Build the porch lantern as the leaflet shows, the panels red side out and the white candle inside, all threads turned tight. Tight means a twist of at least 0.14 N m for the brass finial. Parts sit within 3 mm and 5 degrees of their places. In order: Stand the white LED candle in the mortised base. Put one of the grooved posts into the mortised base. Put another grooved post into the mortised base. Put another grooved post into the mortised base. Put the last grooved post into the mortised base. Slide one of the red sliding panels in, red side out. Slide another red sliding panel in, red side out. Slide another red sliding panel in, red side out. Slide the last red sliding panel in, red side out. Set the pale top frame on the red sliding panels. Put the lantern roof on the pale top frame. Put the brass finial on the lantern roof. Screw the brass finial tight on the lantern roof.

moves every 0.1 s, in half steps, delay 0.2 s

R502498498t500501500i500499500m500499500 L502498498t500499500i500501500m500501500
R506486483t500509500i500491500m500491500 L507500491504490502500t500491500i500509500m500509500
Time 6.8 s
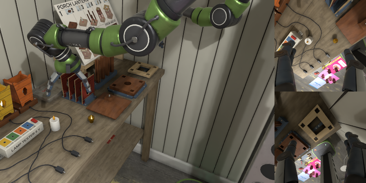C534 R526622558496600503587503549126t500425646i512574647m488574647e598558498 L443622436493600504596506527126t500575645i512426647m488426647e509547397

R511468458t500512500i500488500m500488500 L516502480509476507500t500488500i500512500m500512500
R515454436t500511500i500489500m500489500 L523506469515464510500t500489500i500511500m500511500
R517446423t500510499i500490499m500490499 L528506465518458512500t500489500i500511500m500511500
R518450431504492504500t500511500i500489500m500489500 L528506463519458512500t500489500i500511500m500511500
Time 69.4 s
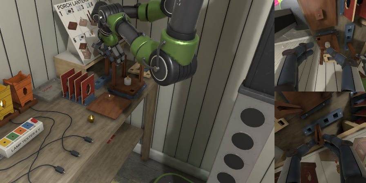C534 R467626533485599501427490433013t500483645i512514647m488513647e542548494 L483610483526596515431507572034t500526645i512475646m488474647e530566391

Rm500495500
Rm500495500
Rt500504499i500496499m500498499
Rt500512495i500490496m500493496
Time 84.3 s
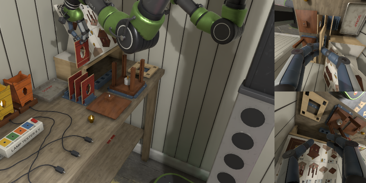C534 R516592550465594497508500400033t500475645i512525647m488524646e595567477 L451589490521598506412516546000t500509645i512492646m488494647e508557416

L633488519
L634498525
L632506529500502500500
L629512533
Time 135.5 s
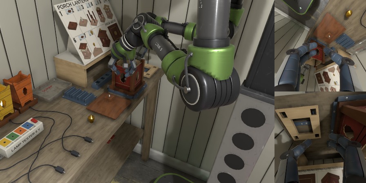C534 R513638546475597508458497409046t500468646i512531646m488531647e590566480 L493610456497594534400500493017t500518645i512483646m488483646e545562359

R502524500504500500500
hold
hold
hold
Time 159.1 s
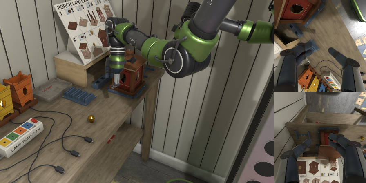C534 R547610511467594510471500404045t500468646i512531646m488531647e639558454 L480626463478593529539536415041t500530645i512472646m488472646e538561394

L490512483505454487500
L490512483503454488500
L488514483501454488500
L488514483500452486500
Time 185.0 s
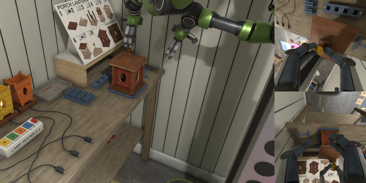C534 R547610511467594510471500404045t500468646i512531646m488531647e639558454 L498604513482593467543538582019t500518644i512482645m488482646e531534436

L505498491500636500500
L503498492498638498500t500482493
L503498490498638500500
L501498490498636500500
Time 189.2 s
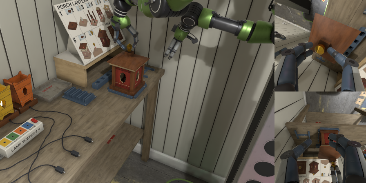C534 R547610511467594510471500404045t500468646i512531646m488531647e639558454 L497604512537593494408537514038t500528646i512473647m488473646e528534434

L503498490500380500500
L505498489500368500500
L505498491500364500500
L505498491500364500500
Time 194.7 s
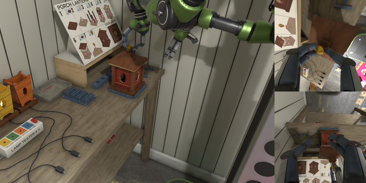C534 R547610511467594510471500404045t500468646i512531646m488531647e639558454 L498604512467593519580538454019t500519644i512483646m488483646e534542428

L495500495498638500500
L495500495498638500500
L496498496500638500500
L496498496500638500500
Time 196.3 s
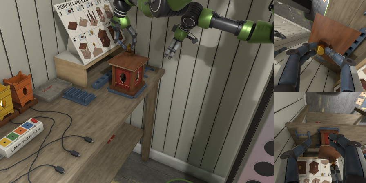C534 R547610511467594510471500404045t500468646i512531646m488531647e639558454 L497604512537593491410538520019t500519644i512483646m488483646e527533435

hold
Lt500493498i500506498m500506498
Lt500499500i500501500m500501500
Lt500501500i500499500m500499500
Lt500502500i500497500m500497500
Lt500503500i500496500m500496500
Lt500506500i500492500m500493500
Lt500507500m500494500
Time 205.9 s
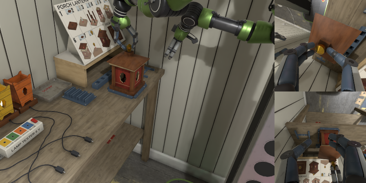C534 R547610511467594510471500404045t500468646i512531646m488531647e639558454 L497604512537593492410538521035t500527645i512475646m488475646e527534435

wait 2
L502498496500496500500
L501498494500478500500
L501498492500452500500
L501498490500418500500
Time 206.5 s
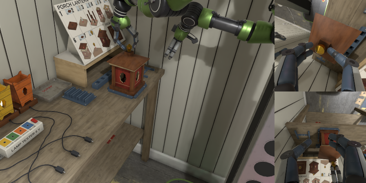C534 R547610511467594510471500404045t500468646i512531646m488531647e639558454 L497604512537593493409538518037t500528645i512473646m488473646e527534435

L501498490500390500500
L503496490500372500500
L503498490500364500500
L505498491500364500500
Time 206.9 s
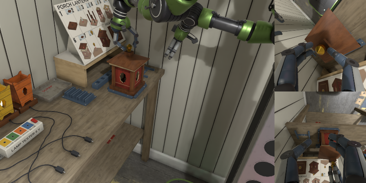C534 R547610511467594510471500404045t500468646i512531646m488531647e639558454 L497604512535593514414538466037t500528645i512473646m488473646e529538431

L507500493498364500500
L507498493498364500500
L507498495498362500500
L507498495500362500500
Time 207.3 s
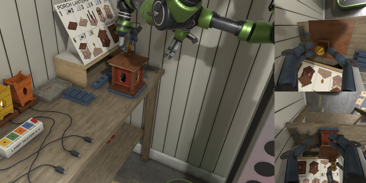C534 R547610511467594510471500404045t500468646i512531646m488531647e639558454 L497604511514593535465538414037t500528645i512473646m488473646e531542428

L508500497500364500500
L508498497500364498500
L506498499500364498500
L506498501500362498500
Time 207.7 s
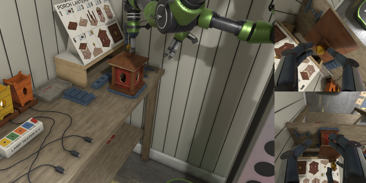C534 R547610511467594510471500404045t500468646i512531646m488531647e639558454 L498604511484593534538538416037t500528645i512473646m488473646e533543427

L504498504500362500500
L504498504500362500500
L502498502502364500500
L502498502502364500500
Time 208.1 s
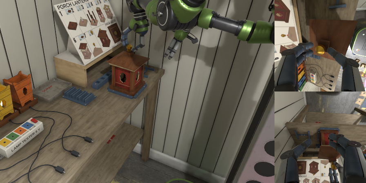C534 R547610511467594510471500404045t500468646i512531646m488531647e639558454 L498604512464593512588538470037t500528645i512473646m488473646e534541430

L500500502502364500500
L500498504502362500500
L498498502502362500500
L496498502502362500500
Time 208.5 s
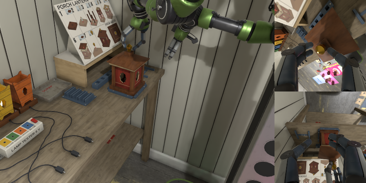C534 R547610511467594510471500404045t500468646i512531646m488531647e639558454 L498604512466592482582538543037t500528645i512473646m488473646e533537434

L496498500502368500500
L496498500502386500500
L498498498502412500500
L498498498502446500500
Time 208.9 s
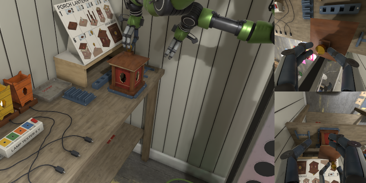C534 R547610511467594510471500404045t500468646i512531646m488531647e639558454 L498604513489592464528538588037t500528645i512473646m488473646e530532437

L500498498
L502498498
hold
hold
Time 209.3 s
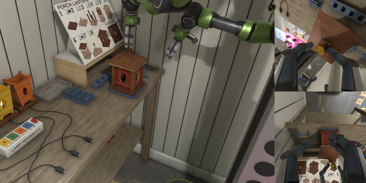C534 R547610511467594510471500404045t500468646i512531646m488531647e639558454 L497604513498593463507537592037t500528645i512473646m488473646e529531438

hold
Lt500497500i500504500m500503500
Lt500489500i500512500m500511500
hold
Lt500496500i500503500m500504500
Lt500496498i500502498m500501499
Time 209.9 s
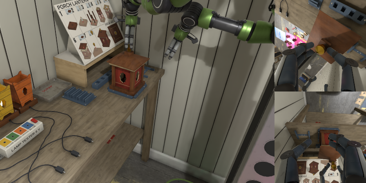C534 R547610511467594510471500404045t500468646i512531646m488531647e639558454 L498604513497593463507537592025t500522645i512480647m488479646e529531438

Lt500487494i500509495m500508496
Lt500479490i500516493m500515494
Lt500481491
L502496496500504500500t500480492i500516495m500515495
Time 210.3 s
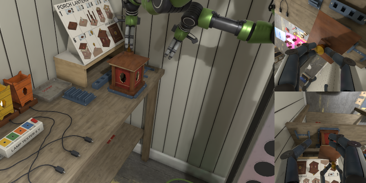C534 R547610511467594510471500404045t500468646i512531646m488531647e639558454 L497604513498593463507538592019t500518644i512482645m488482645e529531438

L504496498500524502500t500481492i500517494
L506498497500550502500
L507498495500586500500
L509498493500616500500
L509498493500636500500
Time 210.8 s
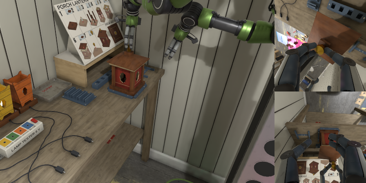C534 R547610511467594510471500404045t500468646i512531646m488531647e639558454 L498604513490593464523538590019t500518644i512482646m488482645e531533437

L507498491500644500500
L505498491498646498500
L505498489498646498500
L503498490498646498500
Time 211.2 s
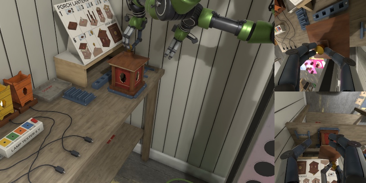C534 R547610511467594510471500404045t500468646i512531646m488531647e639558454 L498604512467592481579538547019t500518644i512483646m488482645e533538433

L501498490500644500500
L499500490500644500500
L497500492498644500500
L497500492498646500500
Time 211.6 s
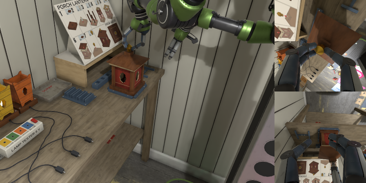C534 R547610511467594510471500404045t500468646i512531646m488531647e639558454 L498605512464592512587538470019t500518644i512483646m488482645e534542428

L495500495498646500500
L495500495498646500500
L496500496498646500500
L494500497498646500500
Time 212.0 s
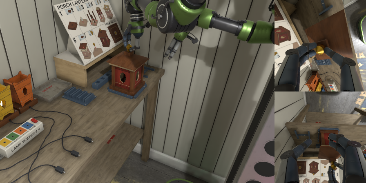C534 R547610511467594510471500404045t500468646i512531646m488531647e639558454 L498605511486592536535538414019t500518644i512483646m488482645e533543427

L496500498498646500500
L496500500498646502500
L498500500498642502500
L498500500500622502500
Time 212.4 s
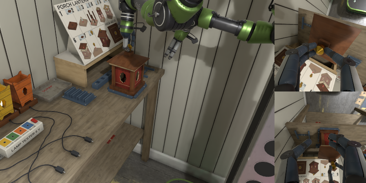C534 R547610511467594510471500404045t500468646i512531646m488531647e639558454 L497605512518593534458538418019t500518644i512483646m488482645e530540429

L500500500500598500500
L500500500500580500500
L500500500500570502500
L500500500500566502500
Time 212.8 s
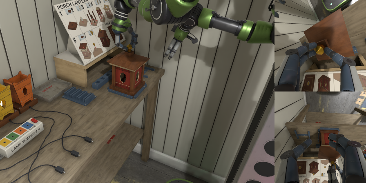C534 R547610511467594510471500404045t500468646i512531646m488531647e639558454 L497605512535593514415538464019t500518644i512482646m488482645e528537432

L502500500502566500500
L502500500502564500500
L502500500502560500500
L502500498500542500500t500482493i500520492m500511496
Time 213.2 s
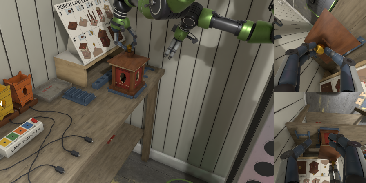C534 R547610511467594510471500404045t500468646i512531646m488531647e639558454 L497605512537593500407537499018t500518644i512481646m488484645e528534434

hold
Li500522491m500508497
L502500496502502500500
hold
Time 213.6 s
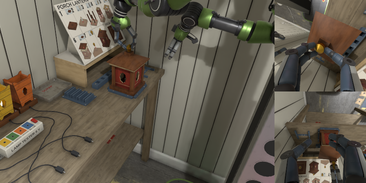C534 R547610511467594510471500404045t500468646i512531646m488531647e639558454 L497605513536593491409537520017t500517643i512480647m488487644e527533436

hold
hold
L502500498500488500500t500484494i500521492m500505499
L502500502500478500500t500486495i500520492m500504499
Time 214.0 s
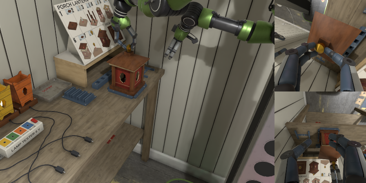C534 R547610511467594510471500404045t500468646i512531646m488531647e639558454 L497605513536593492409537520017t500517643i512480647m488487644e527533435

L502500502500480500500t500487495i500519492m500503499
Lt500488496i500518493m500503499
hold
Lt500489496
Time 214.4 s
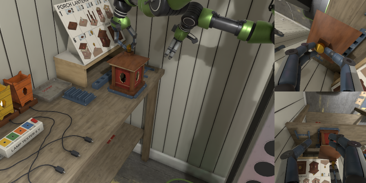C534 R547610511467594510471500404045t500468646i512531646m488531647e639558454 L497605513537593495408537512017t500518644i512480647m488486644e527533436

Li500517493m500503499
hold
Lm500502500
hold
Li500518493
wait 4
L504500498
Lt500490497
hold
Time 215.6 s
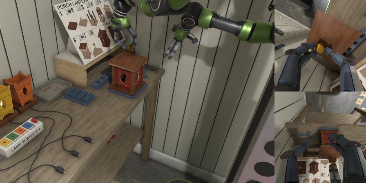C534 R547610511467594510471500404045t500468646i512531646m488531647e639558454 L497605513537593495408537511018t500518644i512480647m488486645e527533436

hold
L502500500
L500500500
hold
hold
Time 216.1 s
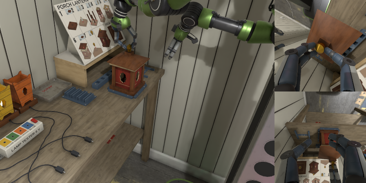C534 R547610511467594510471500404045t500468646i512531646m488531647e639558454 L497605513537593495408537511018t500518644i512480647m488486645e527533436

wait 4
Lm500501500
hold
hold
L502498498t500495499i500509497m500501500
Lt500501500i500501500m500501500
Lt500502500i500499500m500499500
L502498498t500503500i500498500m500497500
Lt500503500i500497500m500496500
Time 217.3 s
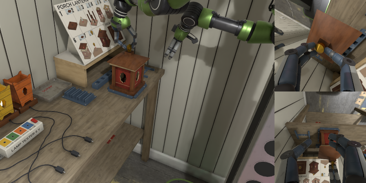C534 R547610511467594510471500404045t500468646i512531646m488531647e639558454 L497605514537593495408537511020t500519644i512478647m488485645e527532436

L500492498t500508501i500492500m500489501
L502474496t500508501m500488501
L501452492t500507501m500490501
L505436477t500504501
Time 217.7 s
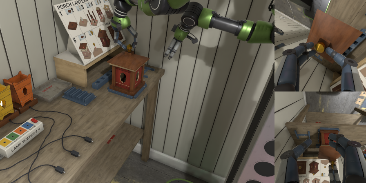C534 R547610511467594510471500404045t500468646i512531646m488531647e639558454 L497604514537593495408537511035t500526645i512472647m488476646e527533436

L509430457m500497500
L516442428t500502500m500498500
L521454403
L523466387
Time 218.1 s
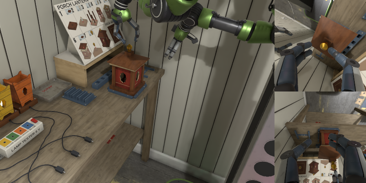C534 R547610511467594509471499404045t500468646i512531646m488531647e639558454 L498593508536593496408537511043t500530646i512470647m488471646e530540430

L524470380
L524470380
L523472387
L517480418
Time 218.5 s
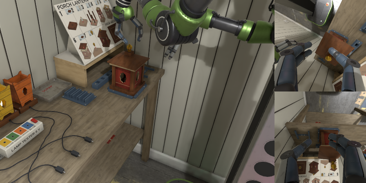C534 R547610511467594510471500404045t500468646i512531646m488531647e639558454 L501587489536593496408536511044t500531645i512470647m488470646e534552415

hold
hold
hold
hold
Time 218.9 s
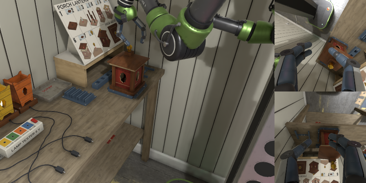C534 R547610511467594510471500404045t500468646i512531646m488531647e639558454 L503585479537593496408537511044t500531645i512470647m488470646e537556408

hold
hold
hold
hold
hold
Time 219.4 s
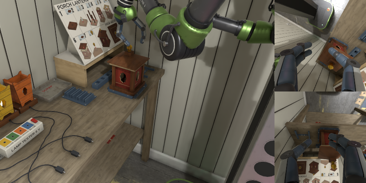C534 R547610511467594510471500404045t500468646i512531646m488531647e639558454 L503585479537593495408537511044t500531645i512470647m488470646e537556408

hold
hold
hold
hold
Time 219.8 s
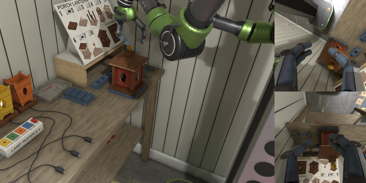C534 R547610511467594510471500404045t500468646i512531646m488531647e639558454 L503585479537593495408537511044t500531645i512470647m488470646e537556408

hold
hold
hold
hold
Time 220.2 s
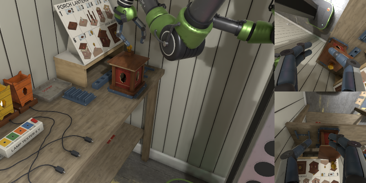C534 R547610511467594510471500404045t500468646i512531646m488531647e639558454 L503585479537593495408537511044t500531645i512470647m488470646e537556408

done
